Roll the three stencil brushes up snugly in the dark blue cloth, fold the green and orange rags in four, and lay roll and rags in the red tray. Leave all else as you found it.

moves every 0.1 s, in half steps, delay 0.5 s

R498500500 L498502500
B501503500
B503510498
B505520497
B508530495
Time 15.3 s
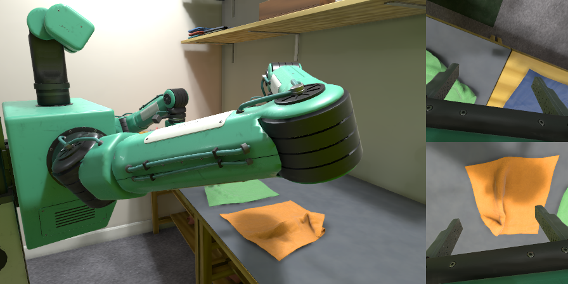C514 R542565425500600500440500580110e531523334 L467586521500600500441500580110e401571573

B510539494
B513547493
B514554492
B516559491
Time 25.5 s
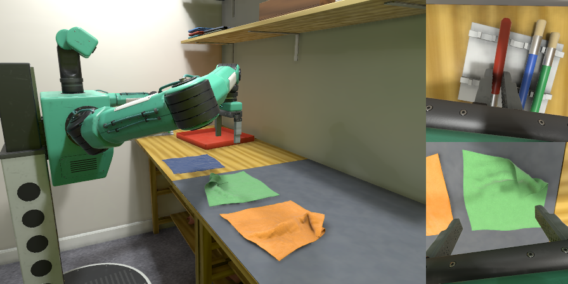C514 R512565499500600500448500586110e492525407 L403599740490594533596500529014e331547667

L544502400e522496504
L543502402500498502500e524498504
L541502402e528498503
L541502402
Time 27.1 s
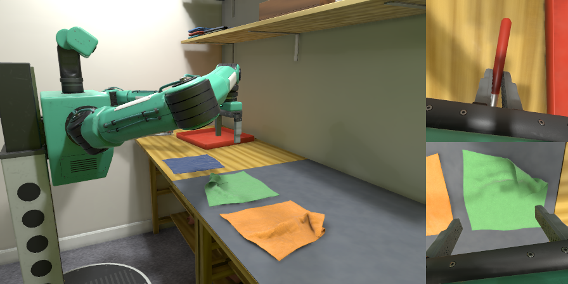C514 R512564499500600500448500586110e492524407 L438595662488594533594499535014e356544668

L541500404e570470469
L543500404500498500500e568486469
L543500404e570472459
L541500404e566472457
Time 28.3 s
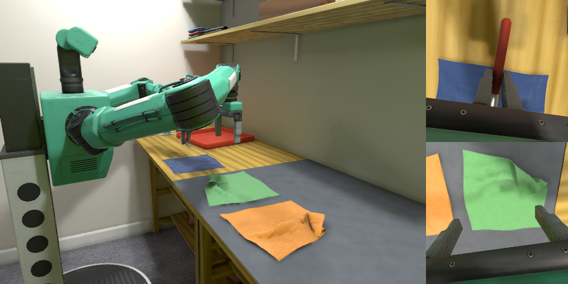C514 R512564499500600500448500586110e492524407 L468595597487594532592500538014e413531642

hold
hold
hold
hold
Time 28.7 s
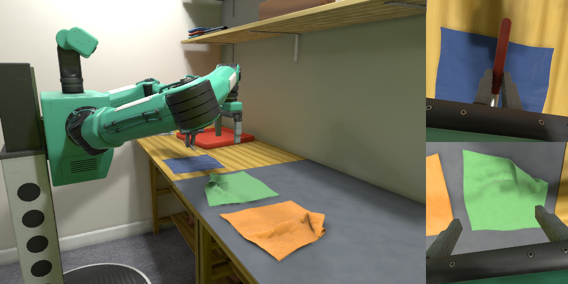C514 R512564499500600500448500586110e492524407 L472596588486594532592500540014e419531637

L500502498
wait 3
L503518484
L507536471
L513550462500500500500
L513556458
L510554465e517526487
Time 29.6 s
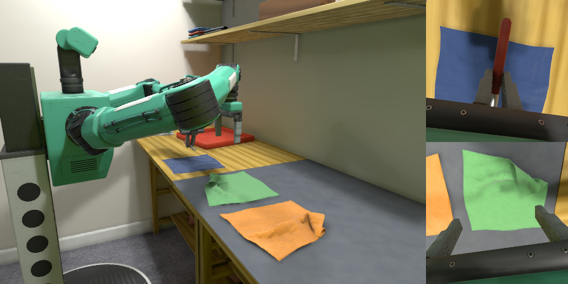C514 R512565499500600500448500586110e492524407 L472596588486594532592500540014e419531637

L506546477
L502536486
L499530494500500500510
L500516498500500500506
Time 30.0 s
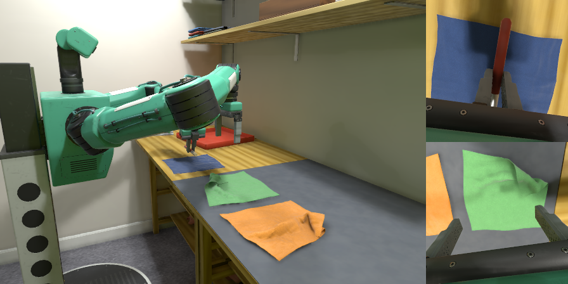C514 R512565499500600500448500586110e492524407 L474602583486594532592500540014e423535634

hold
hold
hold
hold
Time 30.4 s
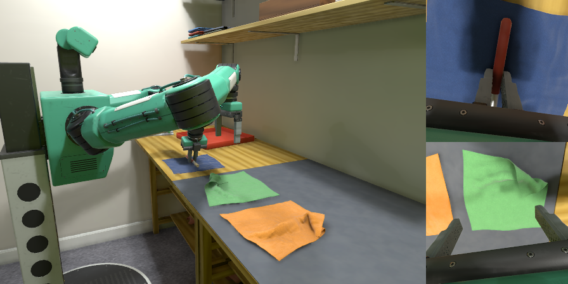C514 R512564499500600500448500586110e492524407 L475612578486594532592500540014e427540630

L501484494500512500500
L503458492500524500500
L502430498500522500500
L494418513500516500500
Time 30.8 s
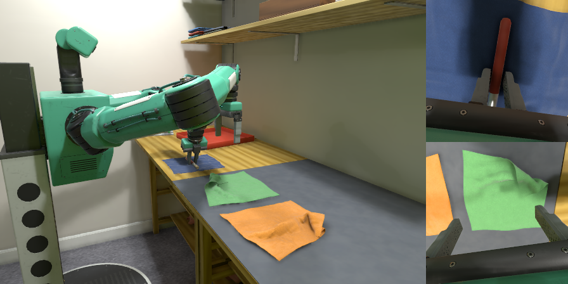C514 R512565499500600500448500586110e492524407 L475614578486594532592500540021e427541630

L482432544e449458548
L471456572e432468565
L466480590
L465494596
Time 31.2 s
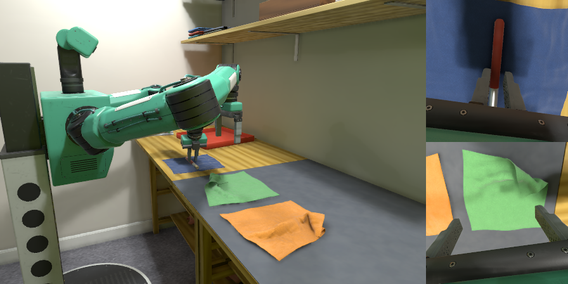C514 R512565499500600500448500586110e492524407 L476605578490594533596500528020e426536630

L463500597500502500500
L463500595
L463500595e409502559
L463502595
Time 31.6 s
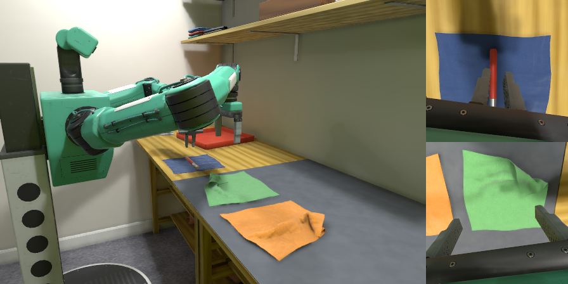C514 R512564499500600500448500586110e492524407 L471594592492594533597500525020e415529641

L463500595
L463502595
L463500595
L463500595e411510531
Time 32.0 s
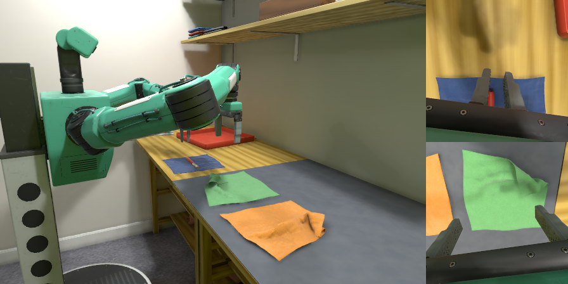C514 R512564499500600500448500586110e492524407 L463594614492594533597500524020e397530654

L465500596e414508526
L465500596e417512522
L463500597e420516519
L463500597e427516514
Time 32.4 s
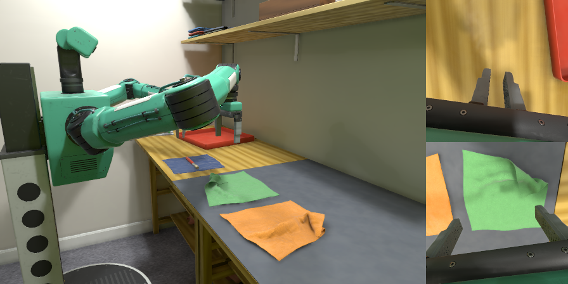C514 R512564499500600500448500586110e492524407 L455594635492594533597500524020e380533662

L463500595500502500500e431516511
L465500596e438514508
L465500596
L463500595
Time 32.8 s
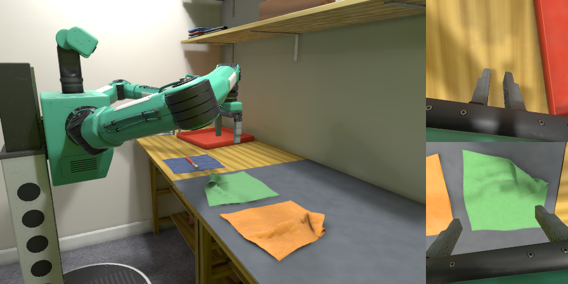C514 R512564499500600500448500586110e492524407 L448594654492594533597500524020e367533666

L463500595
L463500595502500498503
L463500595e467510501
L465498596e476508500
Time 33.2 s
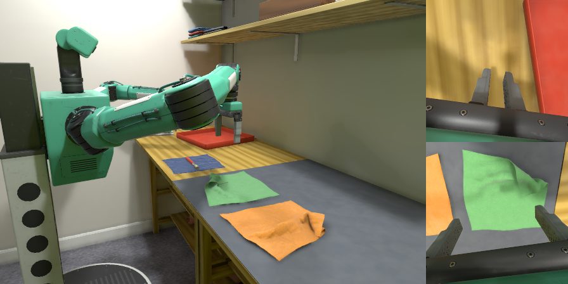C514 R512564499500600500448500586110e492524407 L439594679492594533597500523020e351536668

L465498597e482506499
L463500597
L463498595
L463500595
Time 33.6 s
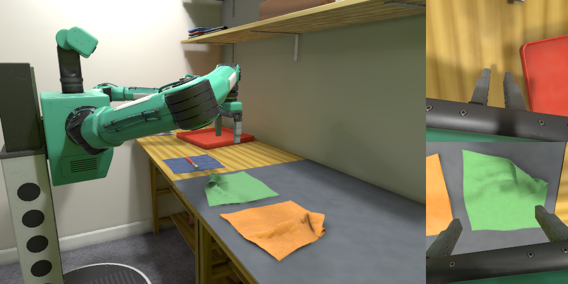C514 R512564499500600500448500586110e492524407 L430595700492594533597500523023e343539668

L466510594502502500500
L469522586e518508501
L477526565502502498500
L485524542
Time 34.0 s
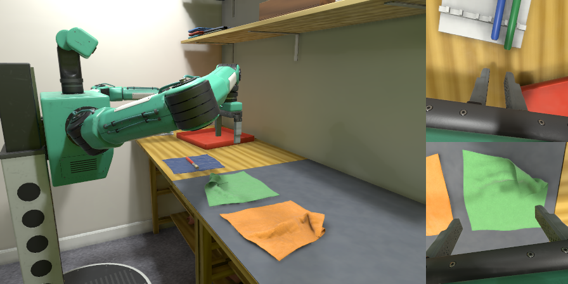C514 R512564499500600500448500586110e492525407 L422594722492594533597500523023e340540668

L493516519
hold
L501500496
hold
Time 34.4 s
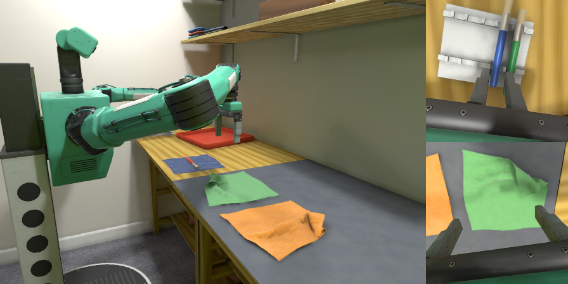C514 R512564499500600500448500586110e492525407 L416598740492594533598500522023e342541668

hold
hold
hold
L499500494
